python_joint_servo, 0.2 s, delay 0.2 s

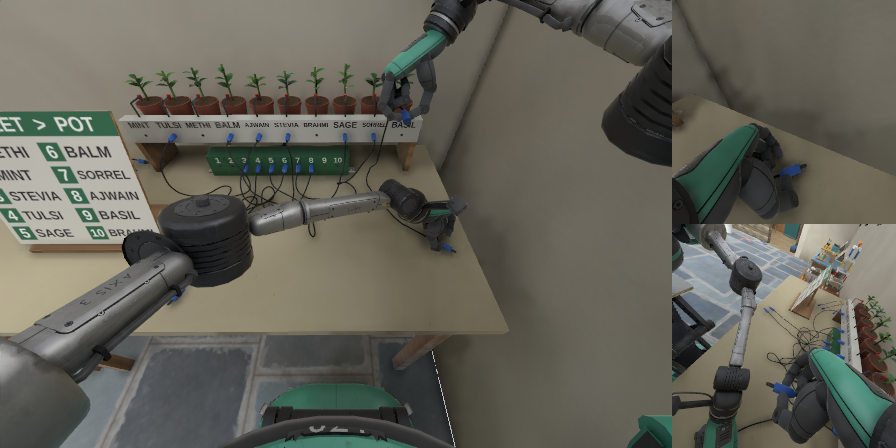R joints 112 19 -102 38 -41 99 118, 569 -129 277, -29 -12 -95, -3 99 -11, 2, tips 18 34 106, 18 57 108, 6 45 63, -10 43 56, -22 42 51. L joints 75 -6 -92 57 -97 33 -152, 473 -273 17, -33 -38 -86, -75 66 0, 14, tips 17 -26 106, 17 -68 108, 6 -43 74, -10 -40 66, -21 -39 60. Torso joints 244. Base. Head 0 43. Camera 136 0 491, 64 0 -77, 0 -100 0
right.servo_j([1.948, 0.324, -1.785, 0.660, -0.721, 1.736, 2.060])
right.gripper.move(0.002)
right.move_thumb(0.018, 0.034, 0.106)
right.move_index(0.018, 0.057, 0.108)
right.move_middle(0.006, 0.045, 0.063)
right.move_ring(-0.010, 0.043, 0.056)
right.move_little(-0.022, 0.042, 0.051)
left.servo_j([1.311, -0.109, -1.613, 1.001, -1.693, 0.576, -2.655])
left.gripper.move(0.014)
left.move_thumb(0.017, -0.026, 0.106)
left.move_index(0.017, -0.068, 0.108)
left.move_middle(0.006, -0.043, 0.074)
left.move_ring(-0.010, -0.040, 0.066)
left.move_little(-0.021, -0.039, 0.060)
torso.move(0.244)
base.move(0.000, 0.000, 0.000)
head.move(0.001, 0.750)

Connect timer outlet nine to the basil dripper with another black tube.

right.servo_j([1.950, 0.327, -1.784, 0.667, -0.721, 1.734, 2.063])
right.gripper.move(0.000)
right.move_thumb(0.018, 0.039, 0.103)
right.move_index(0.020, 0.051, 0.105)
right.move_middle(0.006, 0.044, 0.063)
right.move_ring(-0.011, 0.043, 0.056)
right.move_little(-0.021, 0.041, 0.052)
left.servo_j([1.275, -0.134, -1.637, 0.964, -1.716, 0.537, -2.644])
left.gripper.move(0.015)
left.move_index(0.017, -0.068, 0.107)
left.move_middle(0.006, -0.043, 0.075)
left.move_little(-0.021, -0.039, 0.059)
